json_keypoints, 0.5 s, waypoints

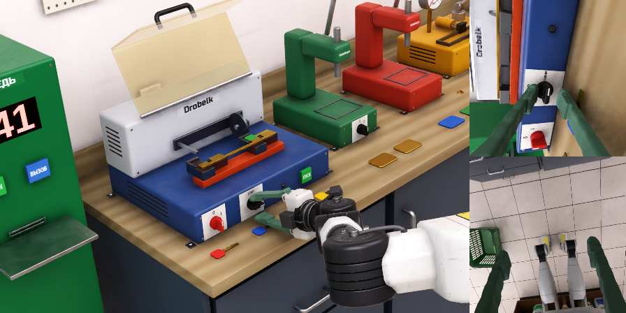R 433 10 196, 0 0 -100, 0 -100 0, 124. L 827 371 42, 96 -1 -28, -28 3 -96, 32. Camera -312 1344 962, 69 -55 -47, -65 -75 -8
{"right": {"points": [432.5, 9.8, 315.9, 433.2, 82.2, 196.2, 432.7, -61.8, 195.7]}, "left": {"points": [711.4, 371.9, 74.7, 819.6, 371.8, 16.8, 833.9, 370.4, 66.5]}}

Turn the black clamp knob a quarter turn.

{"right": {"points": [432.3, 10.1, 316.1, 433.0, 82.3, 196.3, 432.5, -61.7, 196.0]}, "left": {"points": [641.2, 373.0, 98.7, 746.4, 372.9, 30.2, 766.7, 370.9, 101.2]}}
